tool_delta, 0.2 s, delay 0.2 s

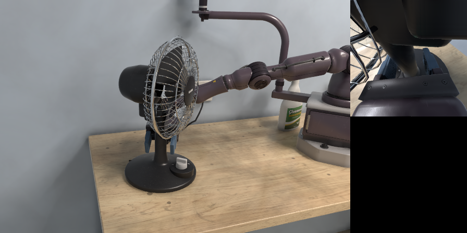R -36 403 814, -9 31 -95, -100 0 10, 60. Camera 496, 1 36 93, 100 -2 0

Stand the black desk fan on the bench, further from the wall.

R490497489497499501500
